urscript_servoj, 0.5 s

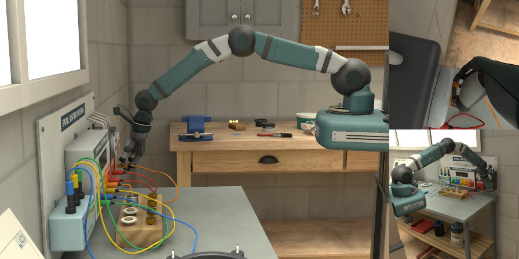R joints -6 65 62 40 108, 757 102 81, 30 61 -74, -2 -77 -64, 3, tips 17 34 106, 18 59 108, 6 45 62. Torso joints 758. Base. Camera 167 1483 463, 24 -96 -17, -97 -24 0
servoj([-0.1056, 1.1356, 1.0892, 0.6907, 1.8845])
rq_move(247)
set_thumb([0.017, 0.034, 0.106])
set_index([0.018, 0.059, 0.108])
set_middle([0.006, 0.045, 0.062])
set_torso([0.758])
set_base([0.000, 0.000, 0.0000])

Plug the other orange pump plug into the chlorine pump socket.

servoj([-0.1058, 1.1630, 1.0266, 0.7407, 1.9097])
rq_move(255)
set_thumb([0.022, 0.062, 0.086])
set_index([0.024, 0.034, 0.088])
set_middle([0.006, 0.044, 0.064])
